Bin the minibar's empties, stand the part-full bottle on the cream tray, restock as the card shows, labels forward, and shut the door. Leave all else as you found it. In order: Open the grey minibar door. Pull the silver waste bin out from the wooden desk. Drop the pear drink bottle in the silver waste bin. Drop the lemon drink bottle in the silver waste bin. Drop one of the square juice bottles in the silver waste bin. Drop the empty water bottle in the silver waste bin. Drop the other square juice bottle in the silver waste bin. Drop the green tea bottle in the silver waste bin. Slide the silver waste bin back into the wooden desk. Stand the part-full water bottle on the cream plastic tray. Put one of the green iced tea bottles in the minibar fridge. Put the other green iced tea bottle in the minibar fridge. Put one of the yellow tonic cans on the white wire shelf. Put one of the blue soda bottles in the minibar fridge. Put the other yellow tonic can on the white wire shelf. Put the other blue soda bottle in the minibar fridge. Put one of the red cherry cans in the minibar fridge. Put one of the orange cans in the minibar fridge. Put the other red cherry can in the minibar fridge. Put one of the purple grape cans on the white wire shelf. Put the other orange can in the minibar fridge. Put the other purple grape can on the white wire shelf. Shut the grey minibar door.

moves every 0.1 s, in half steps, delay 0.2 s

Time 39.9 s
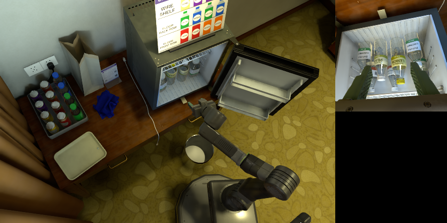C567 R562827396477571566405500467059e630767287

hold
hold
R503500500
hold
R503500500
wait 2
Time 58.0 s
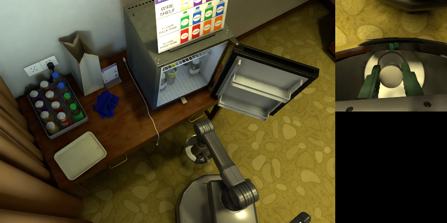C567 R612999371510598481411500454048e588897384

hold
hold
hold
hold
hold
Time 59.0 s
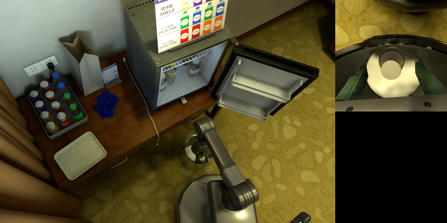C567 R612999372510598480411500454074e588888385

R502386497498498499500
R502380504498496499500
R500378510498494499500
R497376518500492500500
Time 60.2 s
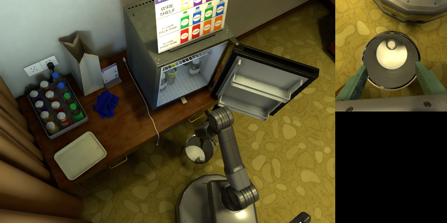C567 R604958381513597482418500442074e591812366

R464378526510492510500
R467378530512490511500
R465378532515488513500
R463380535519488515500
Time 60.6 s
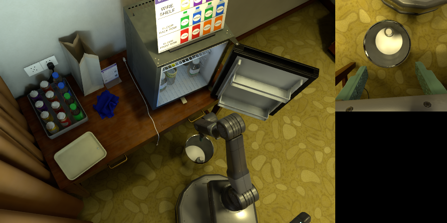C567 R597932386507599491422500437074e598792348

R461382541521490519500
R457384548524492524500
R450386553531492529500
R442392562538494536500
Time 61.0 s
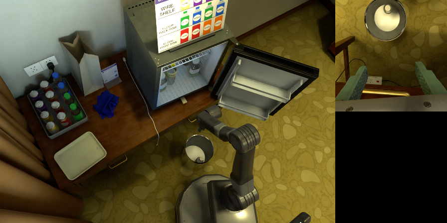C567 R588906395493600506427499431074e607779331

R437398568543498543500
R435406572546500547500
R436414570547500548500
R442428565544502545500
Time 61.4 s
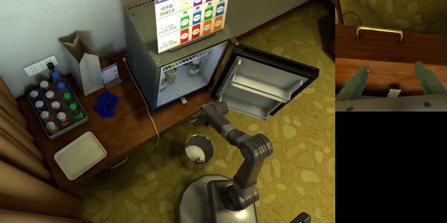C567 R575884410464587535429500429074e614773320

R453442557540502540500
R461454548533502533500
R468462539529502528500
R470468533526502526500
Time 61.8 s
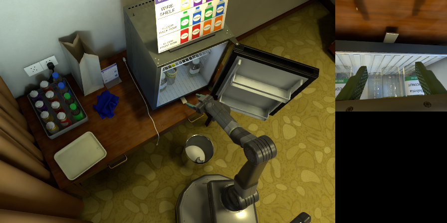C567 R564870422443559558429500430074e616773320

R471468534524502524500
R468464536527502528500
R464460541530502531500
R458460553529502528500
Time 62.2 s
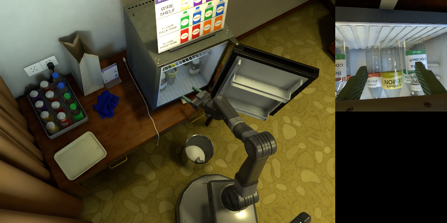C567 R557863430436535568427500431074e618775327

R450464565527502524500
R451478556517500514500
R462494540507500507500
R479500519
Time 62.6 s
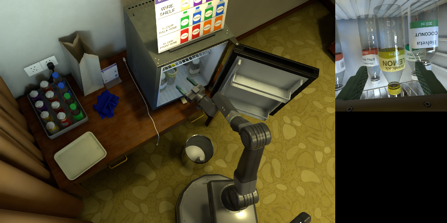C567 R547856443433512573426500433074e615782339

hold
hold
hold
hold
hold
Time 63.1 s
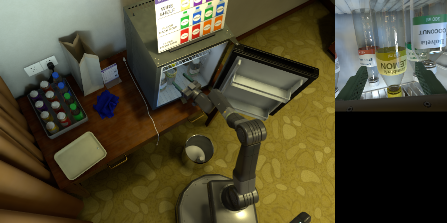C567 R544856445433510574426500433074e613784342

R483494517
R466492537
R457496548
R458500546
R462500540
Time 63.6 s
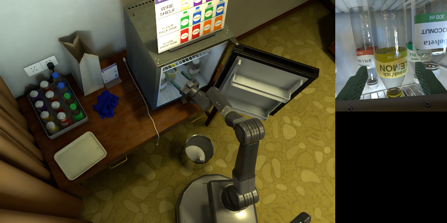C567 R539855451433510573426500432074e610787346

R471500531
R486500517
hold
hold
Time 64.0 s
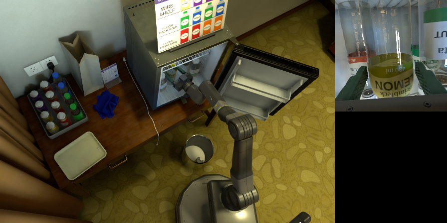C567 R531856459433510573426500433074e606791351

hold
R501498498
R501498498500500500484
hold
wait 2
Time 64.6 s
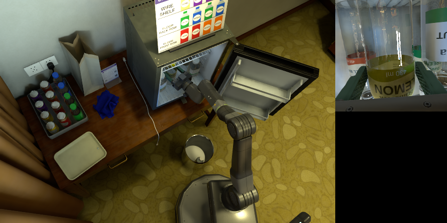C567 R531856459433510573426500433070e606791351

hold
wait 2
R510490490
R519484479
R534486463
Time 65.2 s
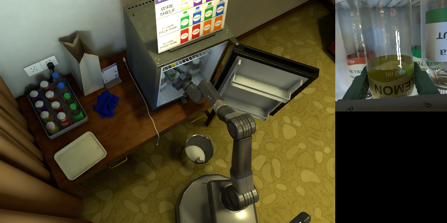C567 R531856459433510573426500433060e606791350

R546494449
R549496437500496500500
R542494427500490500500
R531490407502482501500
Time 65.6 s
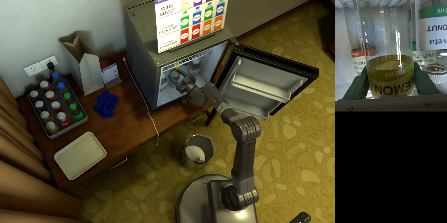C567 R539854450433510573426500432060e612784343

R522490388502472501500
R505504381502456501500
R487522386500442500500
R473540406498436499500
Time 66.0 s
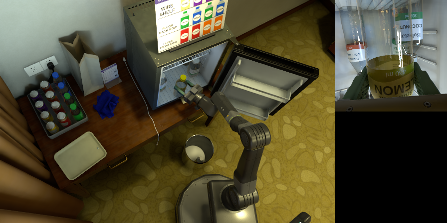C567 R545852429421509561439500421060e617778333

R467550428498438499500
R474552453498452499500
R485546472498470499500
R493534485500486500500
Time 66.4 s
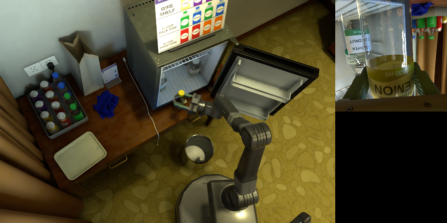C567 R539861411403510522478500403060e615783342

R497524493
R500512497
hold
hold
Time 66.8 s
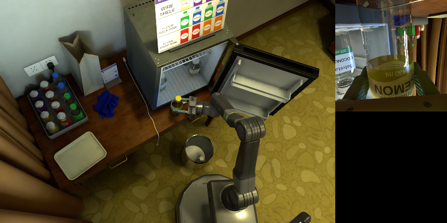C567 R538869409401510513487499401060e614787347

R501498498500500500517
hold
hold
hold
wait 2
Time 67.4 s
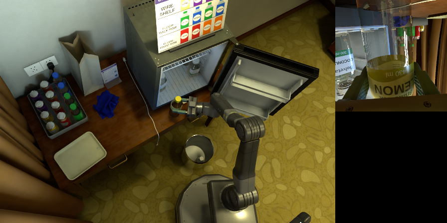C567 R538869409401510513487499401070e614787347

hold
hold
hold
R501496498500496486500
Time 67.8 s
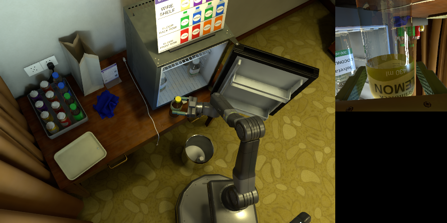C567 R538869409401510513487499401077e614787347

R502494497497492469500
R503488495496488453500
R505488496497486442500
R507486497497486434500
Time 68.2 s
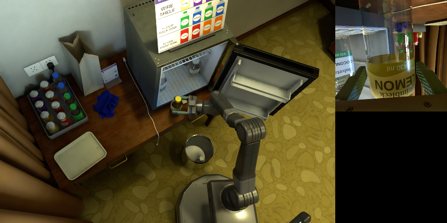C567 R538868408404525509491500400077e613782340

R510484497498486433500
R512482496502484431500
R514480498505484430500
R516480499507486431500
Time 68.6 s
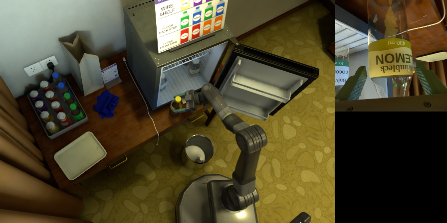C567 R540865408426567498502500400077e608779331

R517480500507484431500
R516478499508482433500
R514476500513480433500
R513474499515474437500
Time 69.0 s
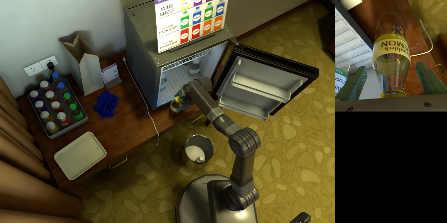C567 R543860408468595496514500401077e599781329

R508474499515468440500
R503476500518462447500
R498480499518462457500
R500484497515470469500
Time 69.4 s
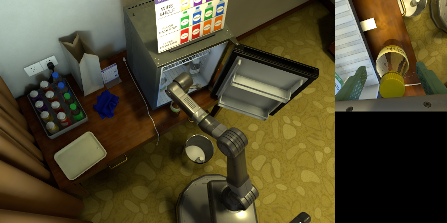C567 R545855409514599506535501406077e587785329

R498488499509478480500
R500494500505488489500
hold
R504498498
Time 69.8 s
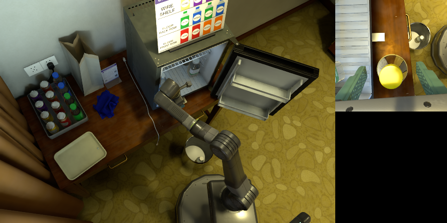C567 R544851409531593520553500415077e584786327

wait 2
R501498498
R501498498500500500460
R501498498500500500460
R501498498500500500460
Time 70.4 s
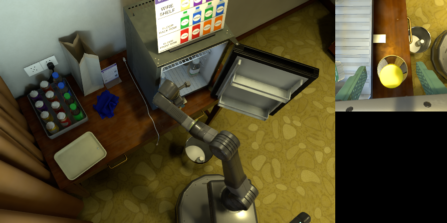C567 R544851409532593520554500416077e584786327

R501498498499500502460
hold
R504498498502500501500
hold
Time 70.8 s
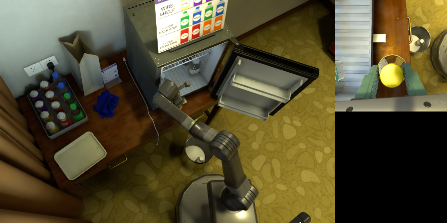C567 R544852409531593519554499416031e584786327

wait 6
R504498498
hold
hold
hold
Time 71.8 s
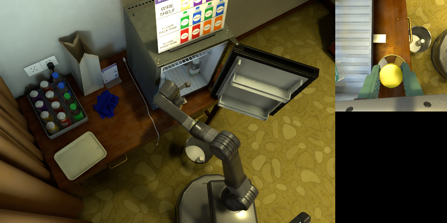C567 R544852409531593520554500416031e584786327

R502472497
R506450495
R524454483500496500500
R548474470500490500500
R576488451499482502500
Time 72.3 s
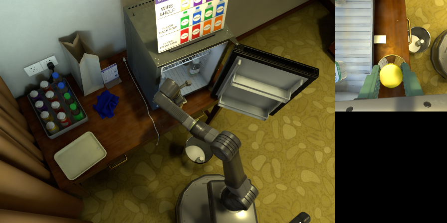C567 R545845408531593520554500416031e587784325

R598500437499478502500
R610508430499476502500
R610516430499474502500
R605536437498476499500
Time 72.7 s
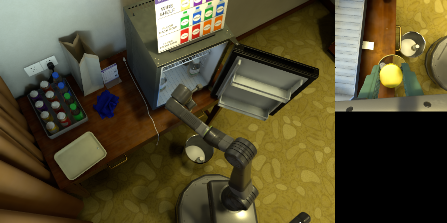C567 R563844397527593524565500424031e605772310

R598560447498478499500
R580590463500482500500
R563610480501486498500
R541622497501492498500
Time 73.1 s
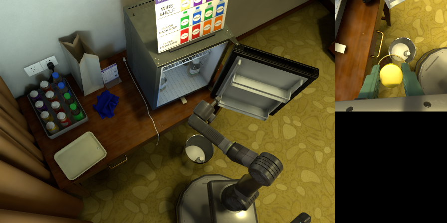C567 R584854385522593528578500437031e621768297

R526628508501496498500
R518630515501496498500
R516630519
R515630520503498500500
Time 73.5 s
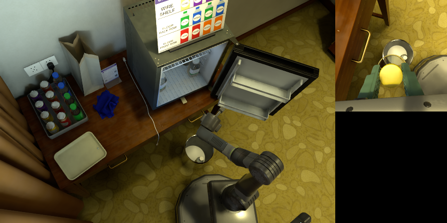C567 R593881385522593530581500442031e613770307

R517630521
R518630523502498501500
R520628524
R520622524500498500500
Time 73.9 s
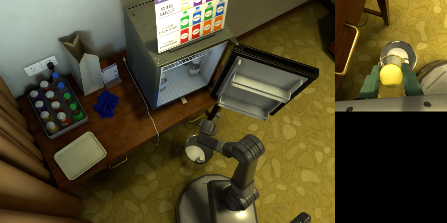C567 R596910389522592531582500443031e600780329

R521616522
R523616523502496501500
R524616524500496503500
R524616524
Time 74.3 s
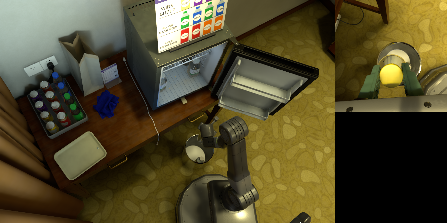C567 R601937394522592531583499444031e598798356

R522610525
R517586521502498501500
R512556514
R507526507
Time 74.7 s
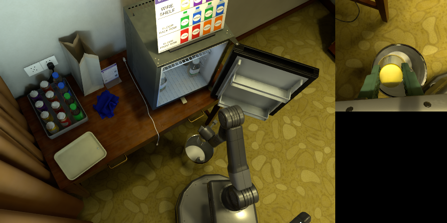C567 R605962399521593531584500445031e604819376

hold
hold
hold
hold
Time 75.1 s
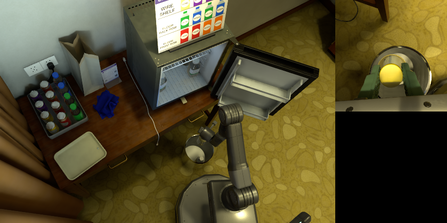C567 R607967400520593532584500446031e605823378

hold
R499498502
hold
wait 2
R502524504
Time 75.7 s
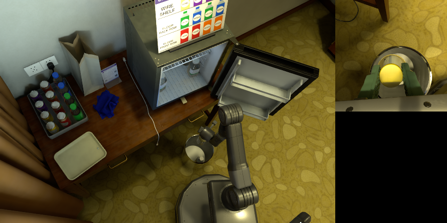C567 R606967400520593532584500446031e605822378

R504554508
R505584511
R502602511
R502616511
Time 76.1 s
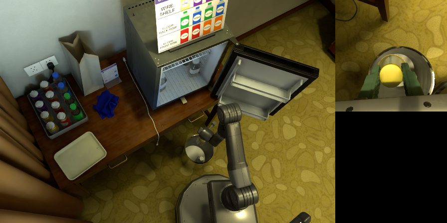C567 R607978402520593532584500446031e606833383

R502618511
R501612508
R500604503
R500600500
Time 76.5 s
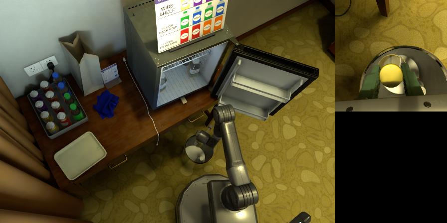C567 R607999404521593531584500446031e606859391

R500598500
R500596500
R500592500
R500574500
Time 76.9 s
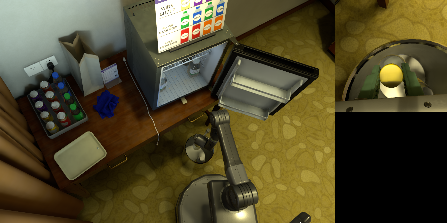C567 R607999405520593531584500446031e606881392

R501552498
R500534500
R500522500
R500510500
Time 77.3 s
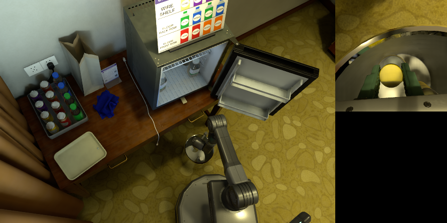C567 R607999405520593532584500446031e606894391

hold
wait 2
R500498500500500500538
hold
hold
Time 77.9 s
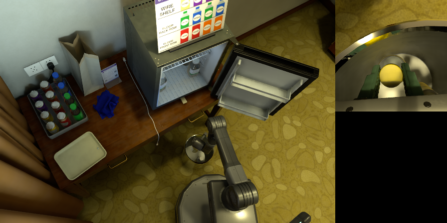C567 R607999405520593531584500446031e606895390

hold
hold
hold
hold
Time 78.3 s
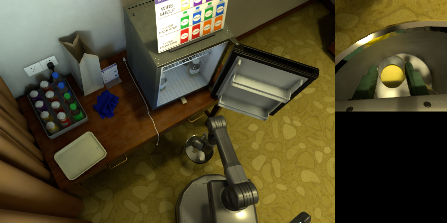C567 R607999405520593531584500446063e606895390

hold
hold
hold
hold
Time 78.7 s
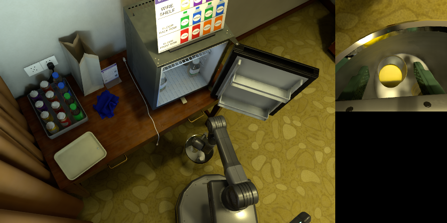C567 R607999405520593531584500446069e606895390

R496476495
R494450488
R494428491
R498416496
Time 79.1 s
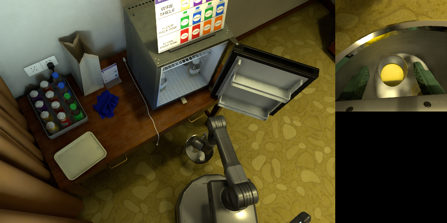C567 R607999404520593531584500446069e605890391

R502400501
R505388503
R504380505
R503380502499506502500
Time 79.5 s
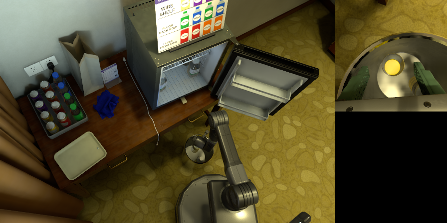C567 R606999403520593532584500446069e605869392

R500380490499518502500
R494380477496528502500
R489382468495536504500
R488388465495540504500
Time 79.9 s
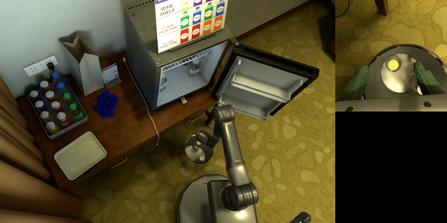C567 R607991402522593529579501439069e603842386

R488402465495538504500
R489416468495534504500
R491422471498532503500
R491422471498532503500
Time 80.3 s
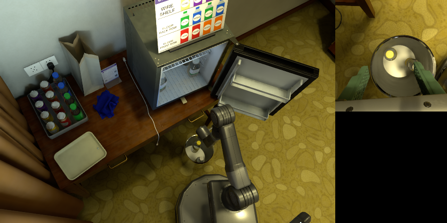C567 R604968395525595519559501419069e593820372

R490416469497536505500
R485406465497538505500
R480394462497544508500
R476384461495548511500
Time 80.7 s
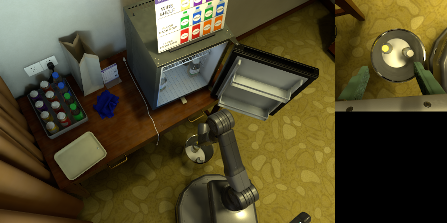C567 R602950389525596511537501407069e588803356

R469380468496550517500
R460380477497552525500
R449384493500550534500
R437390510505548545500
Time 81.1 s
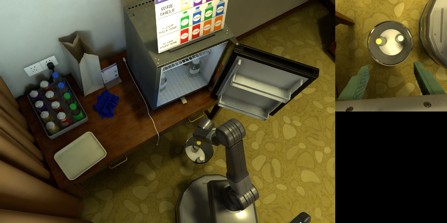C567 R595925382516599501502501400069e598784335

R427402527510544551500
R422416541515540555500
R420430554520536558500
R420438561526530560500
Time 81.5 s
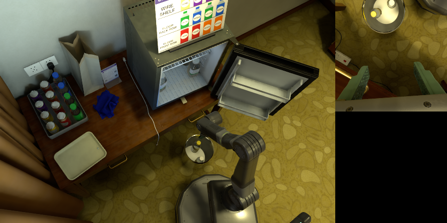C567 R581903385482598507467501405069e610775321

R424444564530526558500
R430448561530524551500
R442456555528522544500
R452464547525518537500
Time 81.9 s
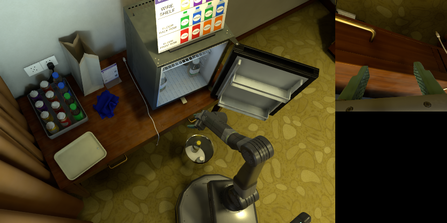C567 R564890397448579532447500415069e613773319

R459468542524514532500
R462470537522514528500
R464472538522512525500
R462472540523512523500
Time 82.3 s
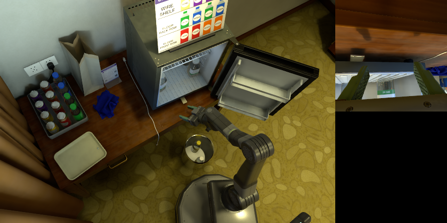C567 R553882407436556553436500423069e614775324

R453468550524514524500
R443468560526514526500
R439478570521510519500
R439490570512504511500
